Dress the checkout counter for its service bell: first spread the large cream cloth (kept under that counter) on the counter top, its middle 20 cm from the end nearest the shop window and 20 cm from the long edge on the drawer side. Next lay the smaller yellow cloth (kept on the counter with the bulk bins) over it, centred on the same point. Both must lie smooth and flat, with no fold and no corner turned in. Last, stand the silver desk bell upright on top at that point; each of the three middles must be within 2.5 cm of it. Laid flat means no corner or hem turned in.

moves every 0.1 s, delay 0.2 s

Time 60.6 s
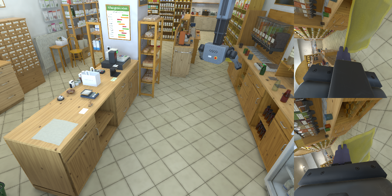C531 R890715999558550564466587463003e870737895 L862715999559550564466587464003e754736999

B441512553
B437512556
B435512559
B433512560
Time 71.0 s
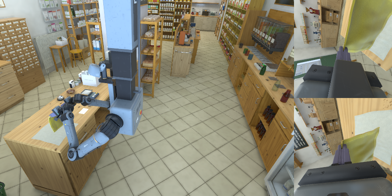C531 R304715569415550519549587489003e410737607 L296715533416550519549587489003e374736454

hold
hold
R489503503 L488503503
R476507506501500501500 L475506506500500501500
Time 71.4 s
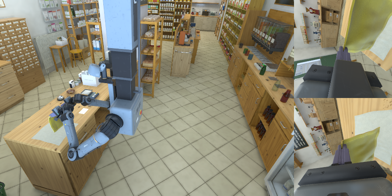C531 R304715569415550519549587489003e410737607 L296715533416550519549587489003e374736454

R463509509 L463509509501500502500
R456512511500500502500 L456512511501501502500
R454514511500501502500 L453513512
R453513512501501502500 L452513513501501502500
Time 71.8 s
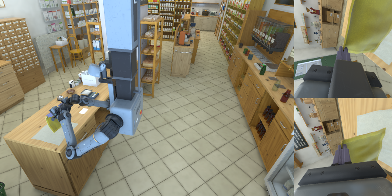C531 R295718572415549520548587489003e407736604 L286718536415549519548587489003e371731454

R452512512501500502500 L452513513
R453513512501500502500 L452513512501501502500
R454514511501500502500 L453513513501501502500
R457516511501500502500 L456516512
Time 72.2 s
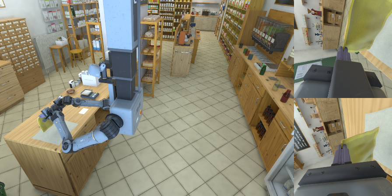C531 R273724577414547521545588489003e399729599 L265724541414547521546588489003e365722460

R470526507500500500500 L469526509
R488536503500500499500 L487536504500500499500
R507540498500500497500 L507540498499500497500
R520539495499500494500 L520539495499500495500
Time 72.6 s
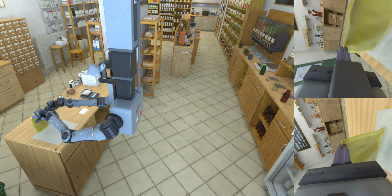C531 R255732581413545522544589489003e390718590 L246732546414545522544589489003e362712474

R527535493498500492500 L527535492499500493500
R531531491498500492500 L531531492498500491500
R533529491498500492500 L533529491497500491500
R534529492498500491500 L533528491498500491500
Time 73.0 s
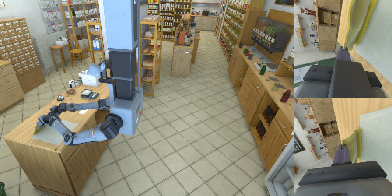C531 R262749580417552521551585488003e395726591 L253749544417552521550586488003e365720470

R533528492498500491500e520523500 L533528491498500491500
R532527491498500491500 L532527491498500492500
R530524491498500493500 L530524492498500493500
R527520493498500494500 L527520493498500494500
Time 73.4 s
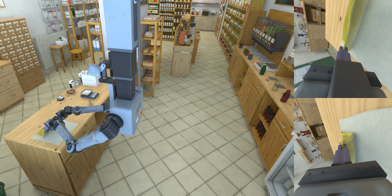C531 R277761576425563519561578485003e404737593 L268761540425563519561578485003e370730463

R524517494499500495500 L524516494499500495500
R521514495499500496500 L521515494499500495500
R519513495499500496500 L519513494499500496500
R519512495499500496500 L518511495499500497500
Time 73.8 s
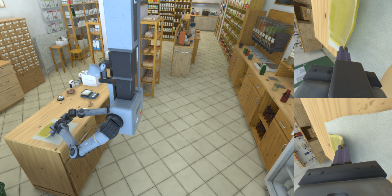C531 R290771573431570518568572483003e412744594 L281770537431570518568572483003e376738458

R518511495 L518511496499500497500
R517510496500500498500 L517510496
R511506497500500498500 L511506497500500498500
hold
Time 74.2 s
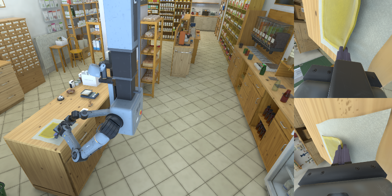C531 R298776570434573517571568482003e418748595 L289776535434573517571568482003e380742455

hold
hold
hold
hold
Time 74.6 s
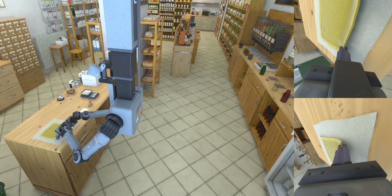C531 R301777570435574517572567482003e419749596 L292777534435574517572567482003e382744454

L500501500
hold
hold
L501500500
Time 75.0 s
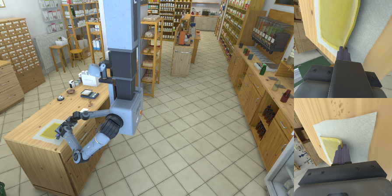C531 R301777570435574517572567482003e419749596 L292778534435574517572567482003e382744454

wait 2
R501499500499500500510 L501499500500500500510
R501497500499500500519 L501497500500500500519
R502497500 L502497500
R503497499500500499523 L503496499500500500521
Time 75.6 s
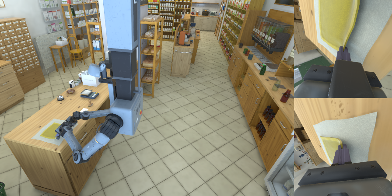C531 R301777570435574516572567482003e420749596 L292777534435574517572567482003e382744454

R510496497 L510496497
R517495495500500500506 L517496495500500500505
R522496495 L522495494
R523493494501500501522 L523492494500500501523
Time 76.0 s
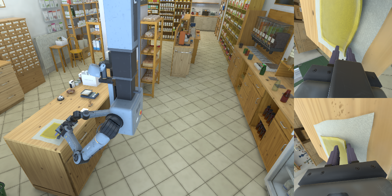C531 R303775569435574516572567482026e421750596 L294776534435574517572567482026e383745452

R523484494501500504500 L523484494500500504500
R523477494502500506522 L523478494501500506523
R519479495502500505500 L519479495502500505500
R512483497501500504503 L513483497501500504503
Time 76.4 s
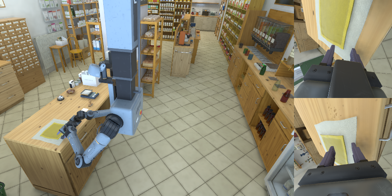C531 R313771567433572517570569482054e426751603 L305771531433572517570569482054e387747446

R506489498500500503500 L506489499501500503500
R502495499 L502495500
hold
L500499500
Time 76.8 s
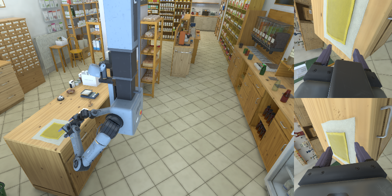C531 R320763565428567518565574484070e427747611 L311764529428567519565574483071e387745439

R500500500
hold
R500499500
R500495500e499494501 L500496500e500495500
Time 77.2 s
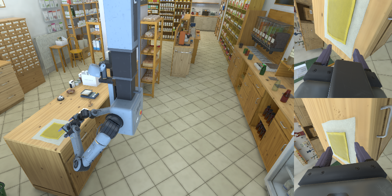C531 R320763565428567518565574483070e427747611 L311763529428567519565574484071e387746439

R500488500e499487501 L500489500e500487500
R499481500e499481500 L500481500e500481500
R500476500e499479499 L500476500e500480502
R500475500e499479499 L500475500e501481502
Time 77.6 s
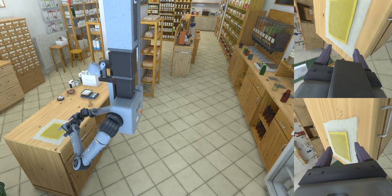C531 R320759565428567518565574484070e427745612 L311759529428567519565574484071e387743439

R500478500e499480499 L500477500e501481501
R500480500e499480500 L500479500e500480500
R500481500e500480500 L500481500e499480500
R500481501e500480500 L500482500e500480499
